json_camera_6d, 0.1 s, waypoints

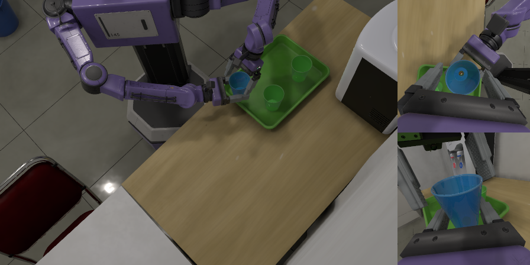R 165 -165 1476, 98 -15 9, 17 90 -39, 66. L 140 -181 1419, -26 62 74, -64 -68 36, 94. Camera 1432, -11 -37 -92
{"right": {"position": [0.165, -0.165, 1.476], "rotation": [0.021, -0.399, -0.917, 0.173, 0.905, -0.390], "gripper": 0.066}, "left": {"position": [0.140, -0.181, 1.419], "rotation": [-0.726, 0.378, -0.575, -0.637, -0.684, 0.356], "gripper": 0.094}}

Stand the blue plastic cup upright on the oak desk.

{"right": {"position": [0.165, -0.164, 1.476], "rotation": [0.021, -0.391, -0.920, 0.175, 0.908, -0.381], "gripper": 0.060}, "left": {"position": [0.142, -0.176, 1.433], "rotation": [-0.730, 0.378, -0.570, -0.634, -0.685, 0.358], "gripper": 0.094}}
